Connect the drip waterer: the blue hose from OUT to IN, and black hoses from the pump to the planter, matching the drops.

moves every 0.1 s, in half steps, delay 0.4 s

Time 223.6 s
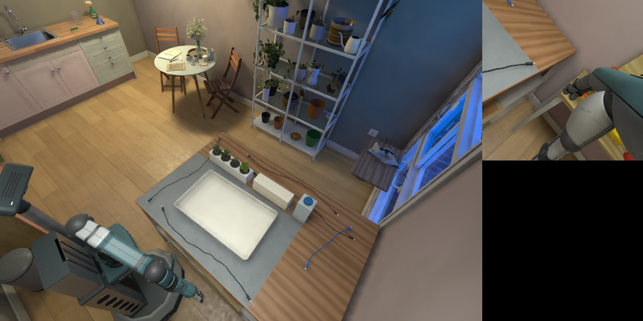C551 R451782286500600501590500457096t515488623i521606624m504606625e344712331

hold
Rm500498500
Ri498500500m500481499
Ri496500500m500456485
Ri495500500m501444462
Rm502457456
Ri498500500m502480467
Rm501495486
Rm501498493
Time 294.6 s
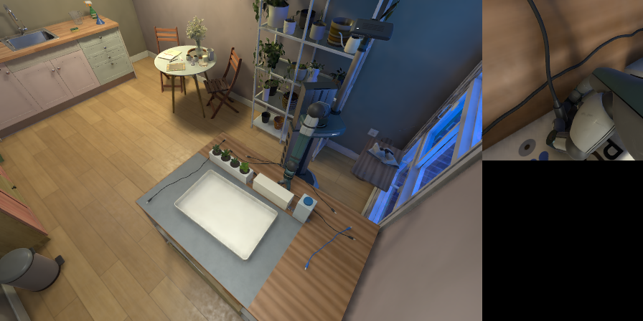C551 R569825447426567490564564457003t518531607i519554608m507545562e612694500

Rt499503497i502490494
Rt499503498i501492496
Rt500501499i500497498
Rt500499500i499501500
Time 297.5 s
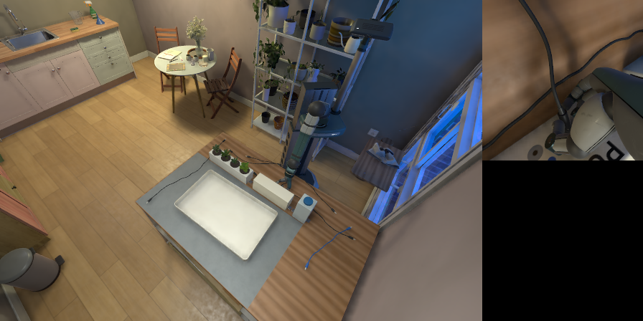C551 R571825451426566491561562451009t517529606i518563608m507543574e612692501

Rt500503500
Rt500501499i501496498
Rt500503497i501491496m500500497
Rt501506496i502489495
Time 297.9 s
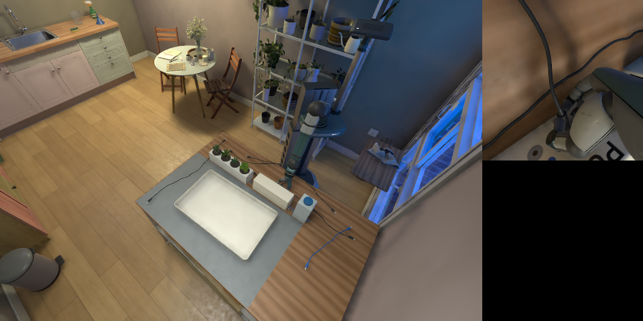C551 R571825450426566491561562451004t518532607i518558608m507543574e612692501

Rm500500497
Rt501508497i502491496m500500497
Rm500500497
Rm500500497
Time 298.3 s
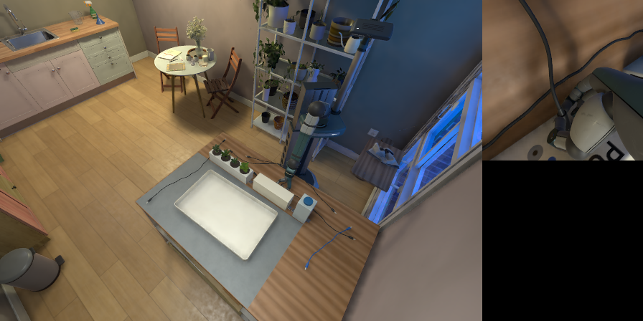C551 R571825450426566491561562451002t518533606i518557607m507543572e612692501

Rm500500497
hold
Rm500500497
hold
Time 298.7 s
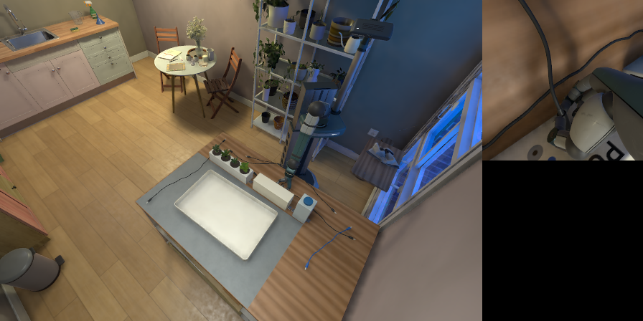C551 R571825450426566491561562451001t518534606i520557608m507543569e612692501

hold
R500498500t501512494i501487493m500501499
R498498499t502515491i502484490m500501499
R494498493
R491500490t502517491i501483489m500501499
R490496486
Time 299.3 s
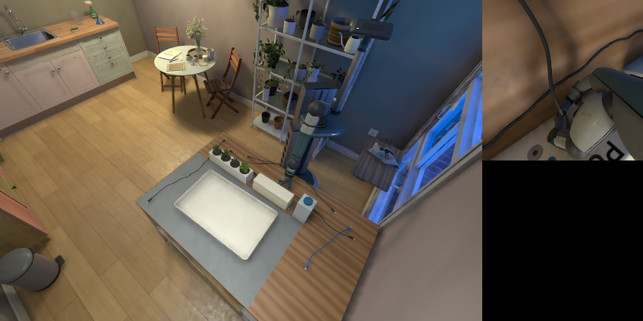C551 R571825450426566491561562451001t518534606i520557608m507543564e612692501

R487494485
R490498486
R490500488
R490498488
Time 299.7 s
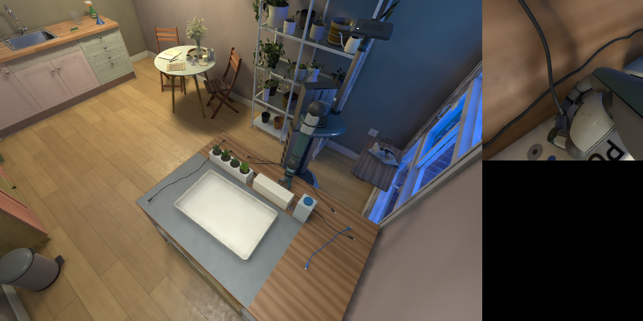C551 R571825450426567491562562452001t518534606i519556608m507544563e612693501

hold
hold
R496498493
R499498498
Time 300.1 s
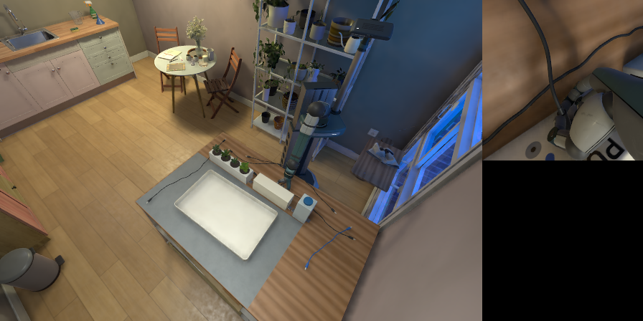C551 R570825449426567491562562452001t518535605i519556608m507545563e612693500

R503500503
R506500507
hold
hold
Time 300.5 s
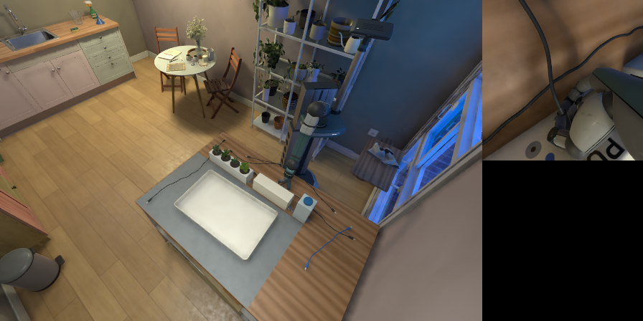C551 R570825449426567491562562452001t519535605i519556608m507545563e612693501

R502500501t502512494i502486492
R502500499t501504498i501495497
R502500501t500499500i500501500
R504500505t499496501i499503500
